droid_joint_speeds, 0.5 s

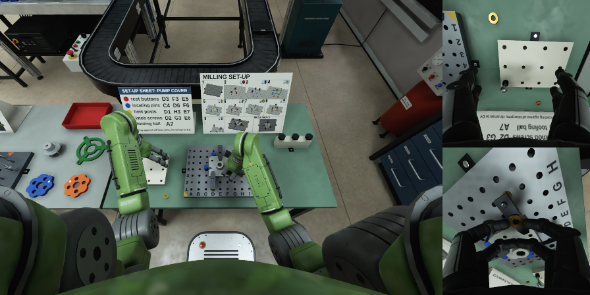R joints -20 -19 37 90 143 124 8, 415 -44 66, 8 15 -99, -87 49 0, 17, tips 18 -16 131, 18 17 131, -18 6 130, -18 -6 130. L joints 17 -22 59 75 123 144 17, 430 305 120, 0 0 -100, -1 100 0, 126, tips 18 74 147, 18 -74 147, -18 -73 146, -18 73 147. Torso joints 829. Base. Head 0 60. Camera 99 1 809, 50 0 -87, 0 -100 0

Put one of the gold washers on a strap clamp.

[0.00, 0.00, 0.00, 0.00, 0.00, 0.00, -0.01, 0.85, 0.000, -0.013, 0.007, 0.000, 0.023, 0.009, 0.000, 0.019, 0.009, 0.000, -0.016, 0.008, 0.03, 0.13, -0.13, 0.00, 0.10, -0.11, 0.13, 0.16, 0.000, -0.031, 0.000, 0.000, 0.028, 0.000, 0.000, 0.030, 0.000, 0.000, -0.028, 0.000, 0.000, 0.000, 0.000, 0.000, 0.00, 0.00]
